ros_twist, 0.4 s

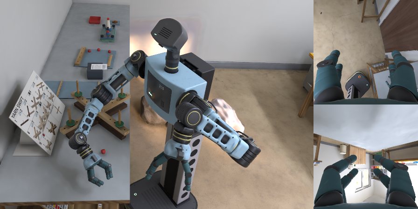R 464 110 71, -22 80 -56, -97 -26 0, 38, tips 19 -27 131, 19 27 131, -19 27 131, -19 -27 131. L 401 470 436, 42 24 -88, 73 -67 16, 112, tips 19 66 131, 19 -66 131, -19 -66 131, -19 66 131. Base. Camera 810 906 1196, -48 -63 -61, -83 56 7

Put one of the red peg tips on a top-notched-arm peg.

right_twist: {linear: {x: -0.011, y: -0.026, z: 0.003}, angular: {x: 0.01, y: -0.20, z: 0.33}}
right_gripper: {position: 0.038}
right_thumb: {thumb_x: 0.000, thumb_y: 0.000, thumb_z: 0.000}
right_index: {index_x: 0.000, index_y: 0.000, index_z: 0.000}
right_middle: {middle_x: 0.000, middle_y: 0.000, middle_z: 0.000}
right_ring: {ring_x: 0.000, ring_y: 0.000, ring_z: 0.000}
left_twist: {linear: {x: 0.001, y: 0.001, z: -0.001}, angular: {x: 0.00, y: 0.00, z: 0.00}}
left_gripper: {position: 0.112}
left_thumb: {thumb_x: 0.000, thumb_y: 0.000, thumb_z: 0.000}
left_index: {index_x: 0.000, index_y: 0.000, index_z: 0.000}
left_middle: {middle_x: 0.000, middle_y: 0.000, middle_z: 0.000}
left_ring: {ring_x: 0.000, ring_y: 0.000, ring_z: 0.000}
cmd_vel: {linear: {x: 0.000, y: 0.000}, angular: {z: 0.000}}
